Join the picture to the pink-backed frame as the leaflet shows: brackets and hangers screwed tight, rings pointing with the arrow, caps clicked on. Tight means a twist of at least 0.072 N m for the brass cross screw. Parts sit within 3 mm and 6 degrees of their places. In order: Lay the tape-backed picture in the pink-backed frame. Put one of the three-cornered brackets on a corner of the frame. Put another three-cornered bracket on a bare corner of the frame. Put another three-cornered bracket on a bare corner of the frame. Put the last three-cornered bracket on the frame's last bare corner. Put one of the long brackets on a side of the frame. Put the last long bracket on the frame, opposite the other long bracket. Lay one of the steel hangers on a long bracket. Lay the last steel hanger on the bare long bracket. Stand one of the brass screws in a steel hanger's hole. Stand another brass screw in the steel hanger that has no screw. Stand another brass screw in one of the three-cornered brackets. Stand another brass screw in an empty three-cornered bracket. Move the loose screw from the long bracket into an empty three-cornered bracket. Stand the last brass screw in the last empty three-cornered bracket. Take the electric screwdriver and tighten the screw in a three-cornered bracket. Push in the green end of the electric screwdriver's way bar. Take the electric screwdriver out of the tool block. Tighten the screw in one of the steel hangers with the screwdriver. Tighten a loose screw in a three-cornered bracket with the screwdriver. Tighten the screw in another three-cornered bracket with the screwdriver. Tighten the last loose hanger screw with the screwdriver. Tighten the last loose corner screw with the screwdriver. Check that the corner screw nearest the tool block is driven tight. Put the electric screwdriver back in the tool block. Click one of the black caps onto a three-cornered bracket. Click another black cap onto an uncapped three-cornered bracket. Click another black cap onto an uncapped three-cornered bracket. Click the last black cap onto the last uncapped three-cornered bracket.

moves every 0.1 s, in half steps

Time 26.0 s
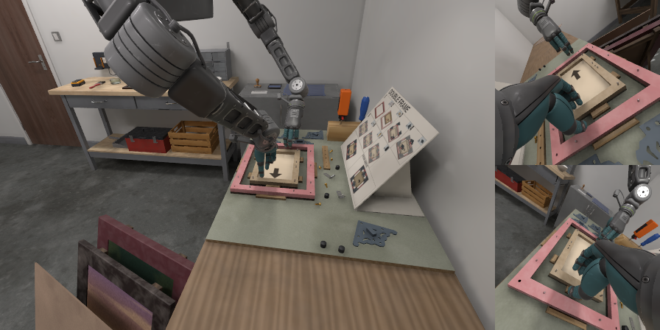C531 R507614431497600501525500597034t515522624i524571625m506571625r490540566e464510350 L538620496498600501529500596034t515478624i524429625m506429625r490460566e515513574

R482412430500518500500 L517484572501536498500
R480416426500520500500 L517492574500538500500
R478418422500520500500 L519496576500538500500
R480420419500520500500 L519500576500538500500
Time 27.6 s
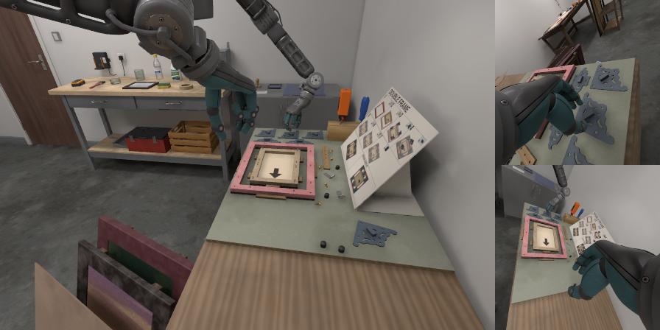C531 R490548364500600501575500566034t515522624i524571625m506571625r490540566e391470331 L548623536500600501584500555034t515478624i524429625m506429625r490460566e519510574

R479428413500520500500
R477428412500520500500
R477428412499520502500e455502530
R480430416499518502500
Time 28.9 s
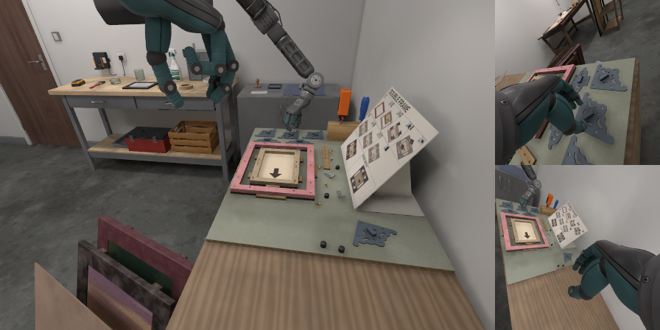C531 R482523333500600500588500548034t515522624i524571625m506571625r490540566e376469340 L548623536500600501584500555032t515477624i524430625m506430625r490460566e519510574

L491528506i500504500m500504500
L492530504t501496499i499503499m500502499
L495526504t500499500i500501500m500501500
L497520501499500502500t500495499i500501499m500502499r500500499
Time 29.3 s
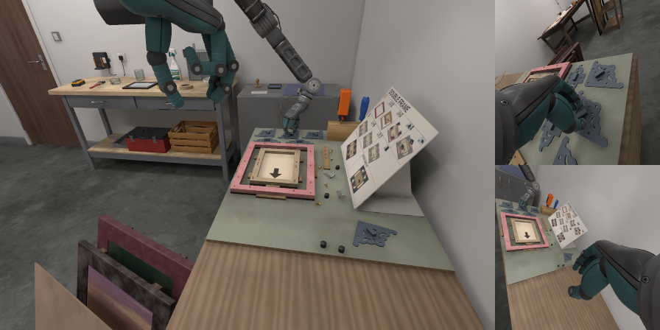C531 R482523333500600500588500548034t515522624i524571625m506571625r490540566e376469340 L547629537500600500584500555024t515472624i523434625m506433625r490460566e518514571

Lt500502501i500498501m500499501r500500501
Lt500496499i500501500m500502500r500500499
Lt500502501i500498501m500499501r500500501
Li500500501
Lt500498500i500504500m500504500
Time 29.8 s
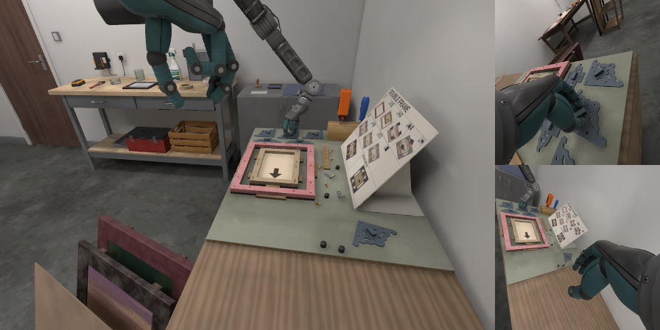C531 R482523334500600500588500548034t515522624i524571625m506571625r490540566e376469340 L547630537499600499584501555024t515472624i524432626m506433625r490460566e518515570

Lt500495500i500506500m500505500
Li500506500m500505500
Lt500497500i500505500m500505500
Lt500496500i500506500m500505500
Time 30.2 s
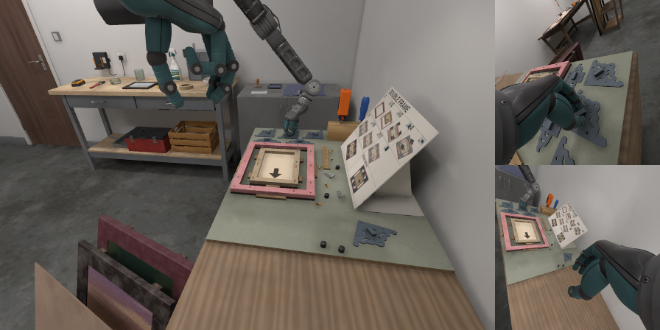C531 R482523334500600500588500548034t515522624i524571625m506571625r490540566e376469340 L547630537499600499584501555013t515467624i524439626m506439625r490460566e518515570

Li500506500m500505500
Lt500498500m500505500
Lt500495498i499503498m500503498r500500499
L502502501t501488496i499506497m500505497r500500497
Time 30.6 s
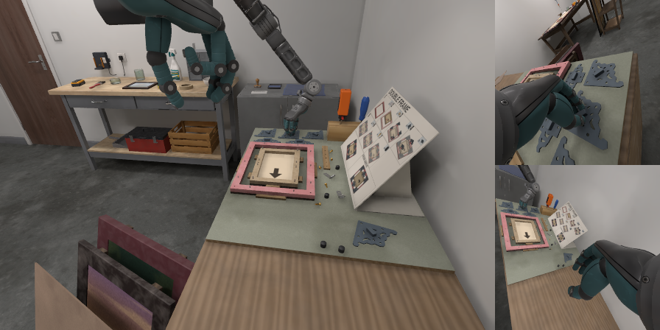C531 R482523334500600500588500548034t515522624i524571625m506571625r490540566e376469340 L547630537499600499584501555009t515467625i524443626m506443626r490460566e518515570

Lt502482493i498508496m499506496
Lt502483494r500500497
Lm499507496r500500497
Lr500500497
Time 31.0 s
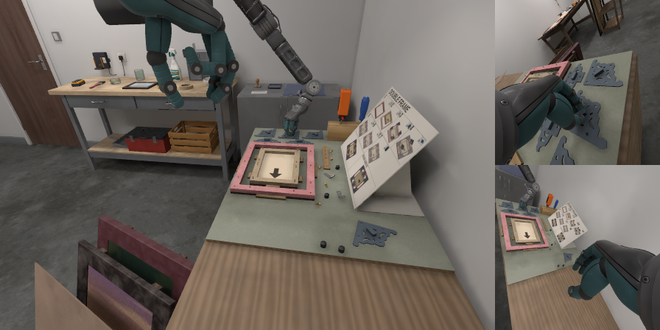C531 R482523334500600500588500548034t515522624i524571625m506571625r490540566e376469340 L547630537499600499584501555007t515465624i523443625m506443625r490460562e518515570

Lm500507497r500500497
hold
L498498499r500499497
L498484489
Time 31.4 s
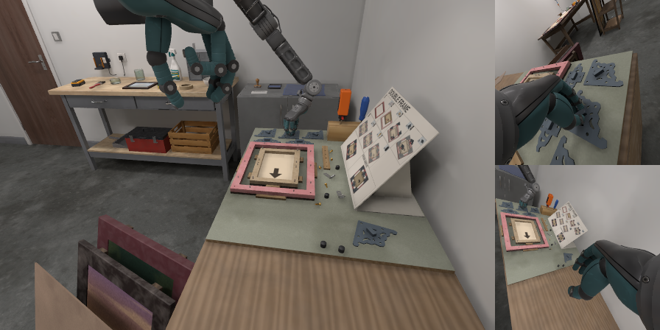C531 R482523333500600500588500548034t515522624i524571625m506571625r490540566e376469340 L547630537499600499584501555007t515465624i523443625m506443625r490460559e518515570

L497468476
L498456450r500499498e512472515
L496454425
L495462400
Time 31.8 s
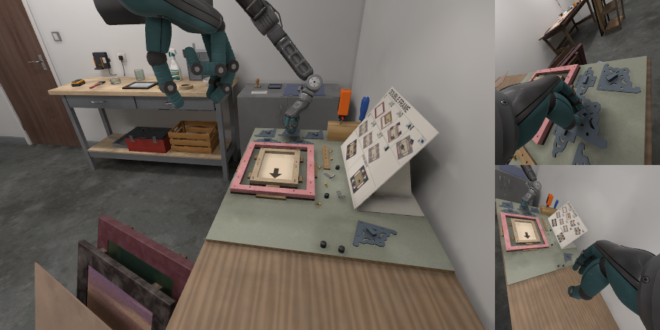C531 R482523334500600500588500548034t515522624i524571625m506571625r490540566e376469340 L546622528500600500584500555007t515465624i523443625m506443625r490458556e519510573

L492472391r500499499
L491480385
L494484385
L492488383
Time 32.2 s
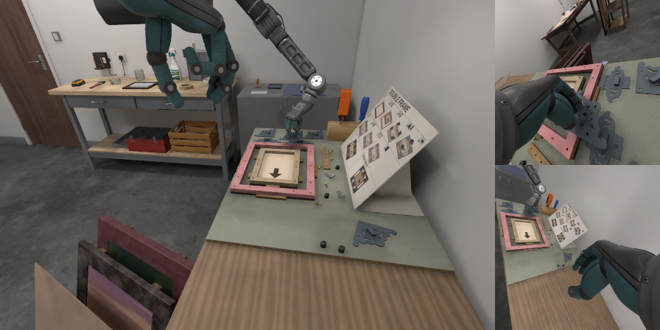C531 R482523334500600500588500548034t515522624i524571625m506571625r490540566e376469340 L544618505499600500584501555007t515465624i523443625m506443625r490457555e522515567

L492490383
L492492383
L495492383
L493494382498500499500e519532429
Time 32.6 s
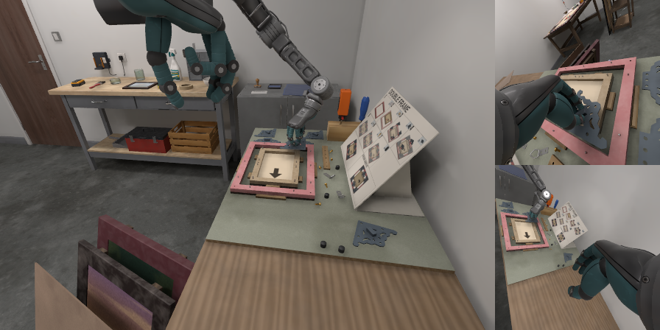C531 R482523334500600500588500548034t515522624i524571625m506571625r490540566e376469340 L543616480499600500584501555007t515465624i523443625m506443625r490457555e525523555

L492498383
L494498385
L492500383
L492502383
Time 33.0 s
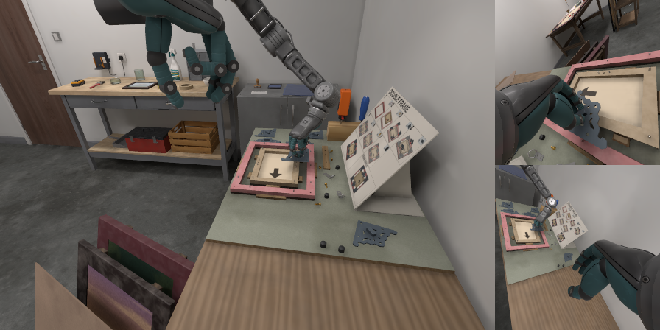C531 R482523334500600500588500548034t515522624i524571625m506571625r490540566e376469340 L541616456499600499584501555007t515465624i523443625m506443625r490457555e528529537

L492504383
L493508386
L491514395
L494518416
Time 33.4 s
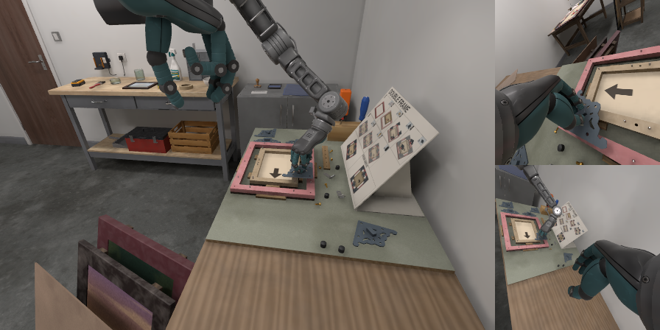C531 R482523333500600500588500548034t515522624i524571625m506571625r490540566e376469340 L540618433499600499584501555007t515465624i523443625m506443625r490457555e528533516

L497520440
L499514470
hold
hold
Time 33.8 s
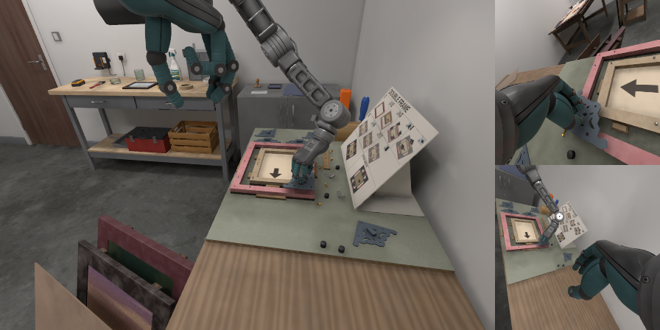C531 R482523333500600500588500548034t515522624i524571625m506571625r490540566e376469340 L539620424499600499584501555007t515465624i523443625m506443625r490457555e527533506

hold
hold
hold
L500502500
L500506500
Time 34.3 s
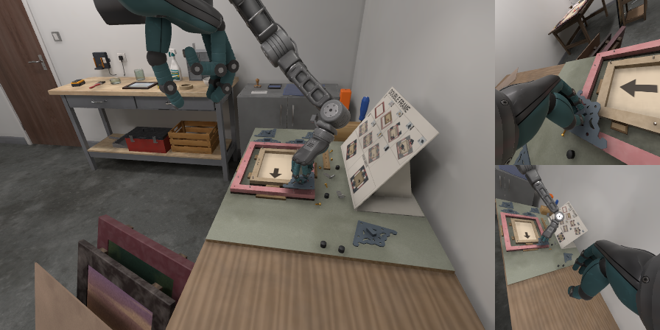C531 R482523334500600500588500548034t515522624i524571625m506571625r490540566e376469340 L539620425499600499584501555007t515465624i523443625m506443625r490457555e527533506

L498508499500502500500
L498508499
L498508499
L500510500
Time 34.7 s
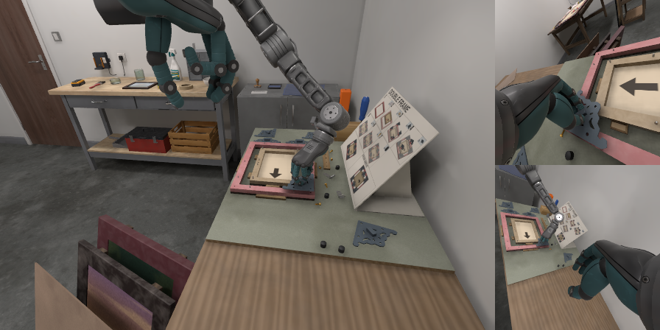C531 R482523333500600500588500548034t515522624i524571625m506571625r490540566e376469340 L539622424499600499584501554007t515465624i523443625m506443625r490457555e526533504

L500510500t501484495
L500510500
L500510500
L500510500
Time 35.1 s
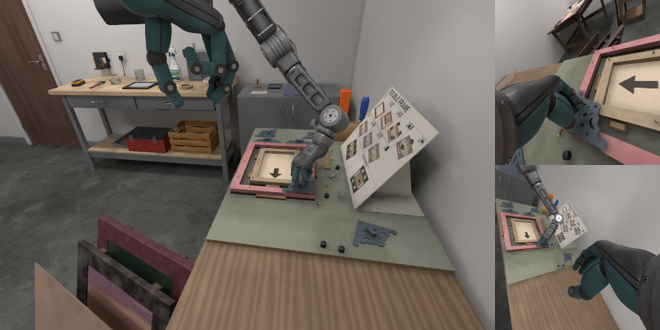C531 R482523334500600500588500548034t515522624i524571625m506571625r490540566e376469340 L539624425499600499584501554007t515465624i523443625m506443625r490457555e526533503

L500506500
L500506500
hold
L500500500
hold
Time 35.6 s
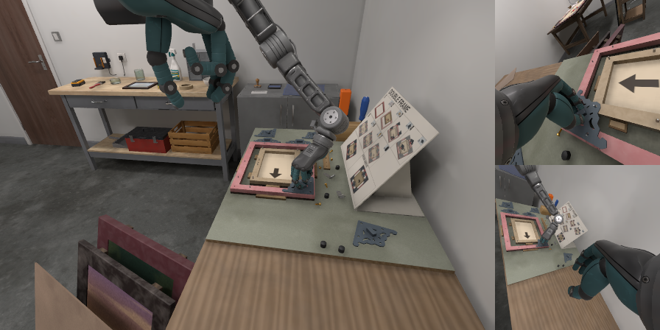C531 R482524334500600500588500548034t515522624i524571625m506571625r490540566e376469340 L539625424499600499584501554007t515465624i523443625m506443625r490457555e525533502

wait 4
Lt501487495i499507498m500506497
Lt500495498i500502499m500502499
Lt500501500i500499500m500499500
Lt500503500i500497500m500497500
Lt500505500i500495500m500495500
Lt500508500i500491500m500492500r500502504
Lt500506500i500493500r500503506
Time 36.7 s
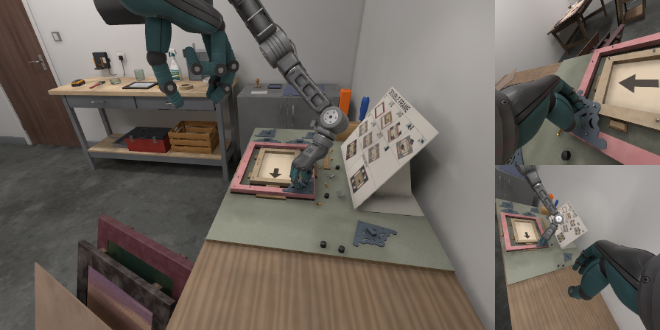C531 R482523334500600500588500548034t515522624i524571625m506571625r490540566e376469340 L539625424499600499584501554019t515471624i524437625m506437625r490458556e525533502

Lt500503500r500503507
Li500498500r500501506
Lr500499504
Lr500499503
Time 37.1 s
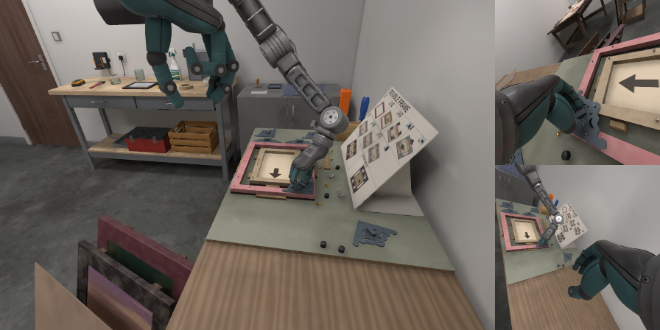C531 R482523334500600500588500548034t515522624i524571625m506571625r490540566e376469340 L539625424499600499584501554026t515474624i523433625m506433625r490460564e525533502

hold
L499498502t501495500i500502500m500502500
L499490504t501491498i500504499m500504498r500500497
L499478512t501488497i499506499m500506498
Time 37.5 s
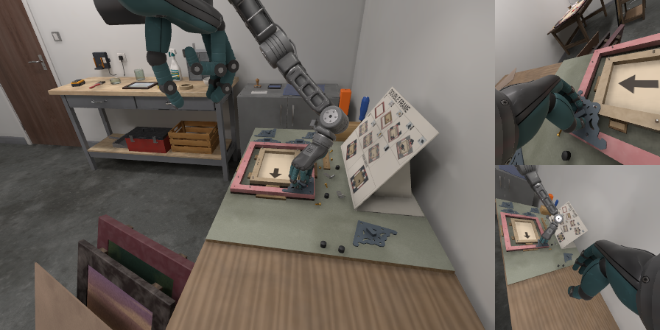C531 R482523333500600500588500548034t515522624i524571625m506571625r490540566e376469340 L539624425499600499584501554020t515469624i523434625m506435625r490460565e526533503

L496470534t500504501i500499501m500498501r500500501
L491470559
L487478588
L484484602
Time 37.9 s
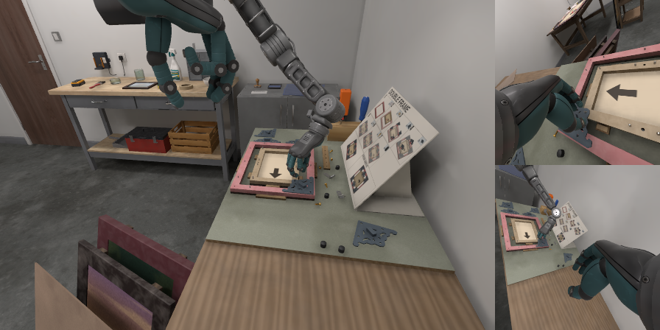C531 R482523334500600500588500548034t515522624i524571625m506571625r490540566e376469340 L537618436500600499584501554024t515472624i523434626m506433625r490460566e527534519

L482492611
L481494613
L482496611501500503500
L482498611
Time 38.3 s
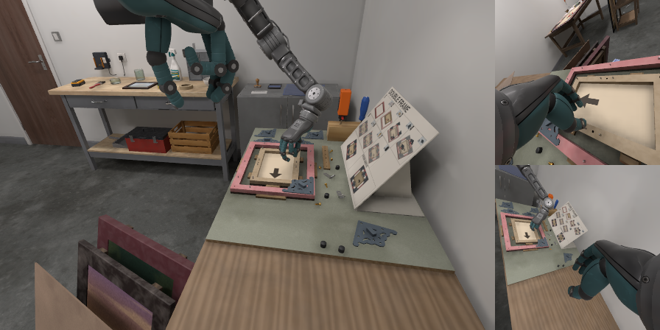C531 R482523334500600500588500548034t515522624i524571625m506571625r490540566e376469340 L534617459499600499584501554025t515473625i523434626m506433626r490460566e524531542

L482500611
L482500611
L482500611502498501500
L482500611e487448576
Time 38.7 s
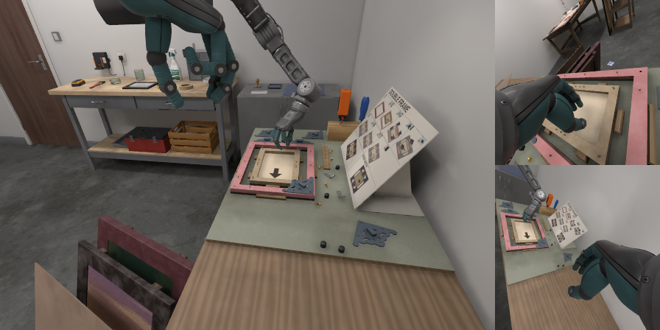C531 R482523334500600500588500548034t515522624i524571625m506571625r490540566e376469340 L530616482499600500584501555025t515473625i523434626m506433626r490460566e520523561

L481502613
L483504614
L482504611
L482504611
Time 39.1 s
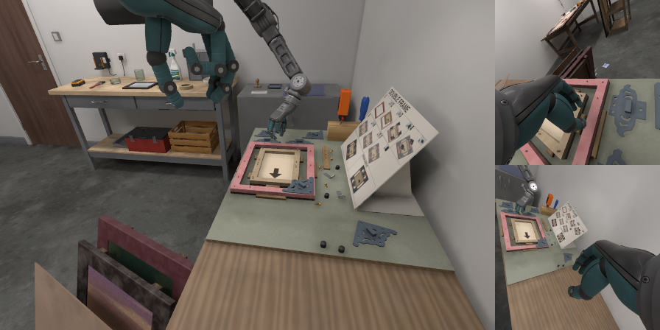C531 R482523334500600500588500548034t515522624i524571625m506571625r490540566e376469340 L526617506499600500584501555025t515473625i523434626m506433626r490460566e517511574

L484506612
L481510613
L484514610
L483518607
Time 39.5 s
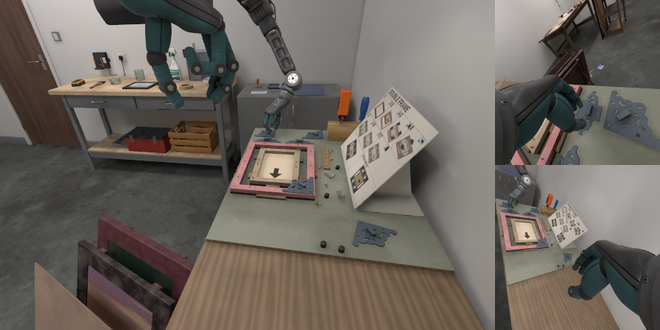C531 R482523334500600500588500548034t515522624i524571625m506571625r490540566e376469340 L523619529499600500584501555025t515473625i523434626m506433626r490460566e514500582

L486520592
L487522573
L494516542
hold
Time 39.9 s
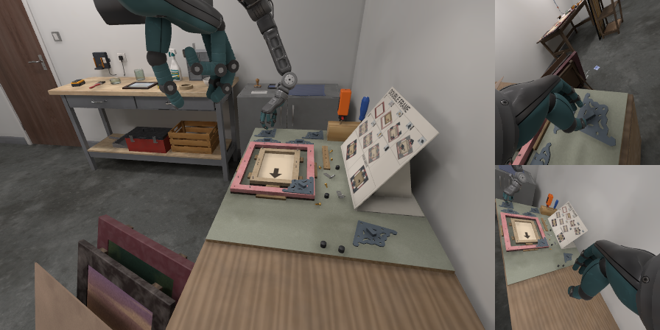C531 R482523334500600500588500548034t515522624i524571625m506571625r490540566e376469340 L520622544499600500583501555025t515473625i523434626m506433626r490460566e512498585

hold
hold
hold
hold
L496510502
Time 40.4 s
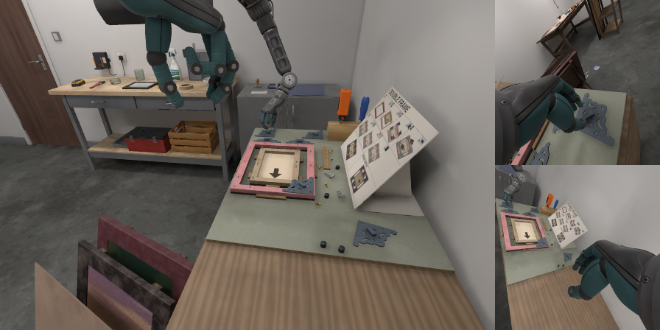C531 R482523334500600500588500548034t515522624i524571625m506571625r490540566e376469340 L520623544499600500584501555025t515473625i523434626m506433626r490460566e512498585

L491520506
L491526506
L494528505
L498524503
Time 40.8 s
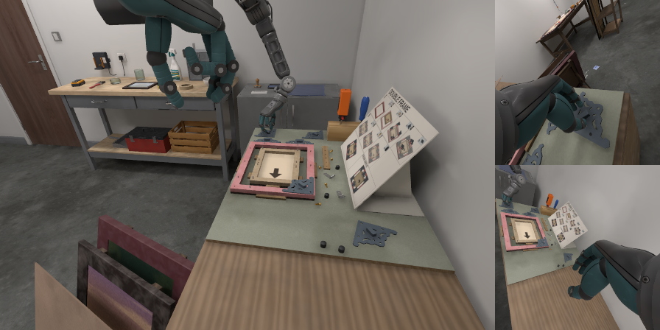C531 R482523334500600500588500548034t515522624i524571625m506571625r490540566e376469340 L519627545499600500584501555025t515473625i523434626m506433626r490460566e511502583

L499518502
L500510500
hold
hold
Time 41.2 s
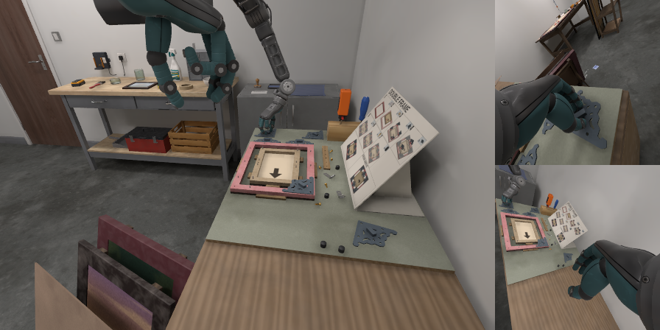C531 R482523334500600500588500548034t515522624i524571625m506571625r490540566e376469340 L519630545499600500584501555025t515473625i523434626m506433626r490460566e510504582

hold
Lt500494500i500507500m500506500
hold
Lt500494500i500507500m500506500
Lt500495500i500507500m500506500
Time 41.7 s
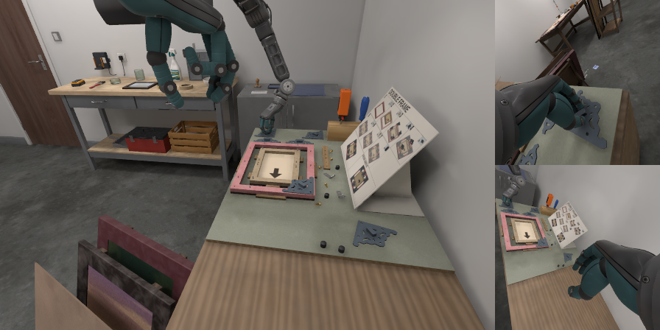C531 R482523334500600500588500548034t515522624i524571625m506571625r490540566e376469340 L519630545499600500584501555012t515467625i524441626m506440626r490460566e510504582

Lt500495500i500507500m500506500
Lt500499500i500502499m500506500
Lt500495498i499505498m500502498
Lt501488496i499508497m500504497r500500498
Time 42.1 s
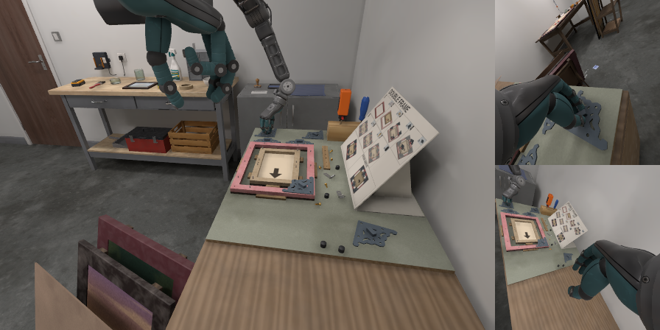C531 R482523334500600500588500548034t515522624i524571625m506571625r490540566e376469340 L519630546499600500584501555009t515467625i524444626m506443626r490460566e510504582

Lt502481494i498510497m499506496r500500497
Lt502481493i498510496m499508496
Lr500500497
Li498510496r500500497
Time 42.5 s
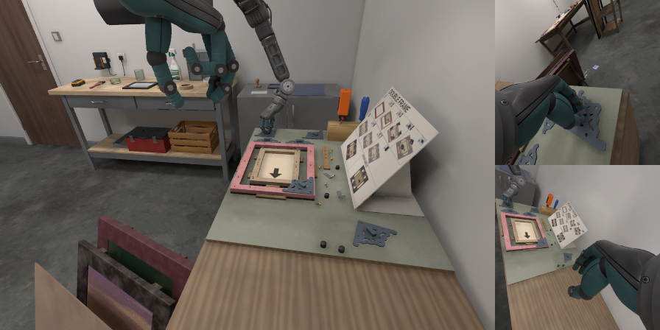C531 R482523334500600500588500548034t515522624i524571625m506571625r490540566e376469340 L519630545499600500584501555007t515465624i524444626m506443625r490460562e510504582

Lt502482494
Lr500499497
hold
L501492498501498498500
L503478495501494498500r500499497
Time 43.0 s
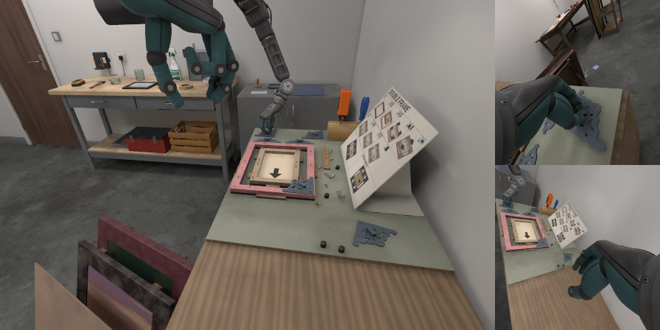C531 R482523333500600500588500548034t515522624i524571625m506571625r490540566e376469340 L519629545499600500583501555007t515466624i525444626m506443625r490459559e510504583

L510466490500488500500
L516458480499478502500
L521462469500470500500
L525468464500464500500
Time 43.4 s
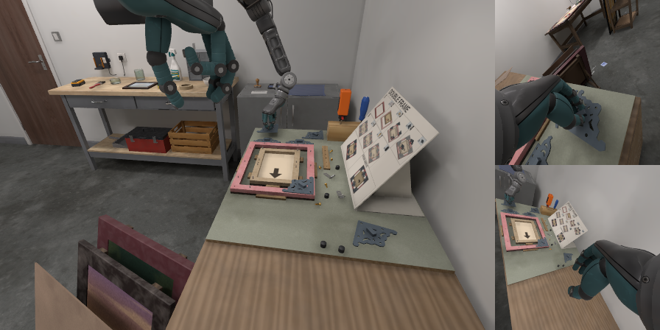C531 R482523334500600500588500548034t515522624i524571625m506571625r490540566e376469340 L522622541499600500574500567007t515466624i525444626m506443625r490458556e512497585

L525478459500462500500
L529482457500462500500
L530486455498462499500e507492500
L529488457498462499500
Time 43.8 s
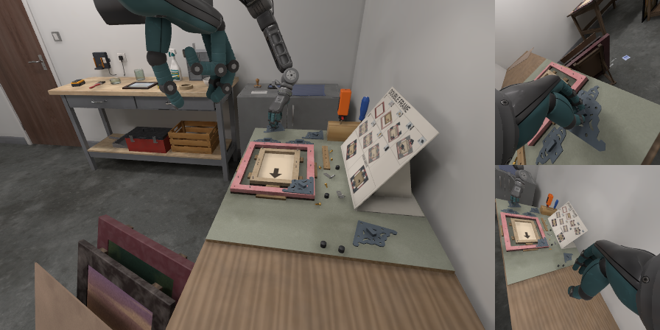C531 R482523333500600500588500548034t515522624i524571625m506571625r490540566e376469340 L528618532499600500554500584007t515466624i525444626m506443625r490458556e513494586

L530488455500462500500
L529490454500462500500
L529494454498462499500t503481493i497511496r500499500
L530494455498462499500
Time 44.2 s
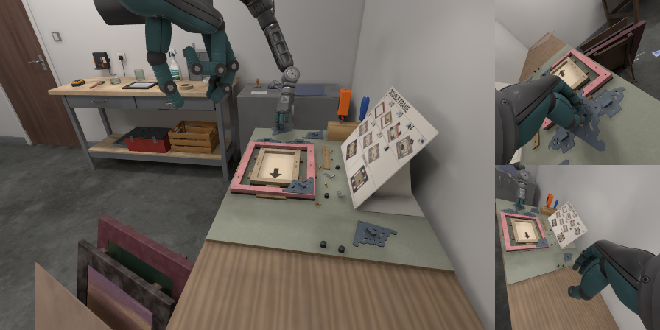C531 R482523334500600500588500548034t515522624i524571625m506571625r490540566e376469340 L534616523499600500529500596007t515465624i524444626m506443625r490458556e513495585

L531496454500462500500
L531496454500462500500
L529498454500462500500
L530500455501462498500
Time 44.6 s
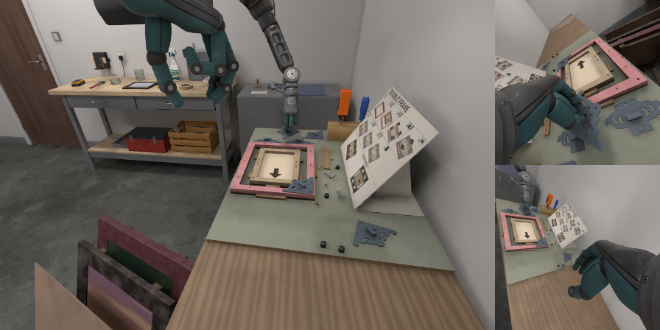C531 R482523333500600500588500548034t515522624i524571625m506571625r490540566e376469340 L540615514499600501501499600007t515465624i524444626m506443625r490457556e514497584

L526500458499466497500
L520500467498474499500e526498486
L513500480500480500500e526494486
L516500484501482498500e516498491
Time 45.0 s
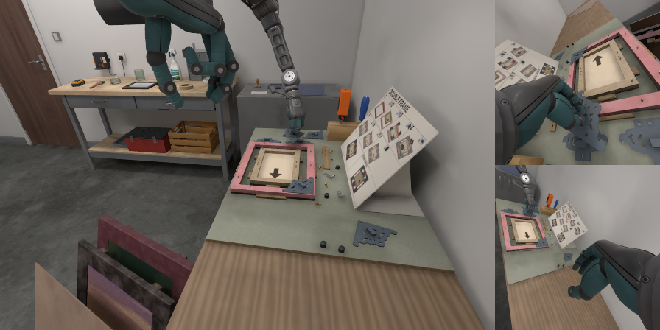C531 R482523334500600500588500548034t515522624i524571625m506571625r490540566e376469340 L545615507500600501481499598007t515465624i524444626m506443625r490457556e519497581

L510500478500484500500e506508492
L511502469497480501500e483528496
L520502463497474501500e460548499
L522508464500470500500e441562498
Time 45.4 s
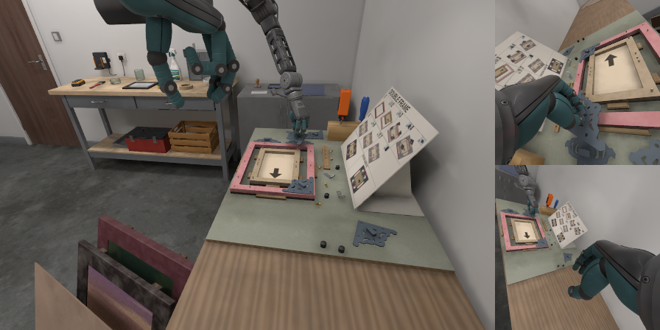C531 R482524334500600500588500548034t515522624i524571625m506571625r490540566e376469340 L547616501499600499467500595007t515465624i524444626m506443625r490457556e516502580

L529510464501466498500
L529514464501466498500
L523520470500474500500
L516520480501484498500
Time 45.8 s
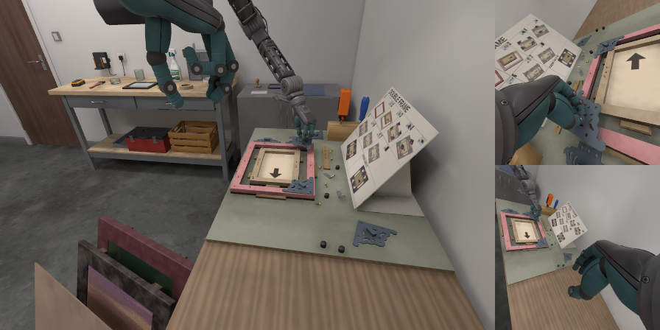C531 R482523333500600500588500548034t515522624i524571625m506571625r490540566e376469340 L553619494499600500448500585007t515465624i524444626m506443625r490457556e504516576

L510510490
hold
L502500501500500500500
hold
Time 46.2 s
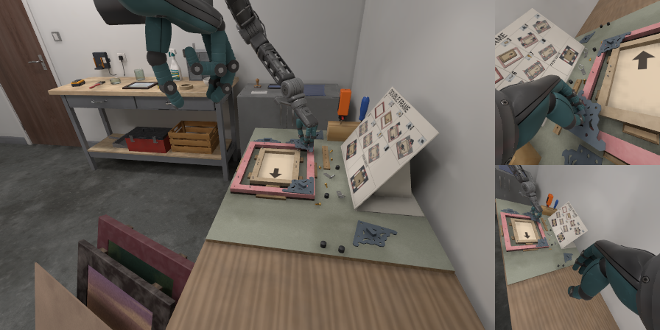C531 R482523334500600500588500548034t515522624i524571625m506571625r490540566e376469340 L554620493500600500445500584007t515465624i524444626m506443625r490457556e502519575

hold
hold
L500502500500498500500
L501506498497496501500t504481494
L499508497497496501500
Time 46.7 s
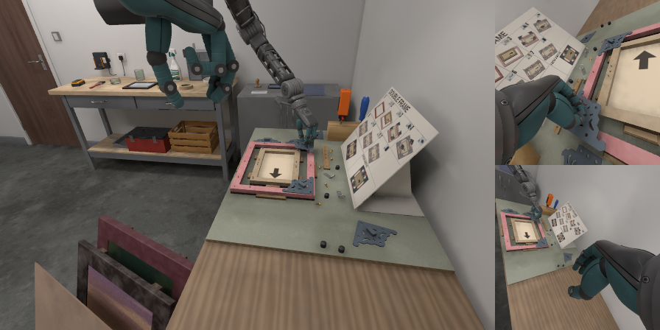C531 R482523334500600500588500548034t515522624i524571625m506571625r490540566e376469340 L554621493500600500444500583007t515465624i524444626m506443625r490457556e502520574

L501510498497494501500
L500510500
L500512500
L500510500
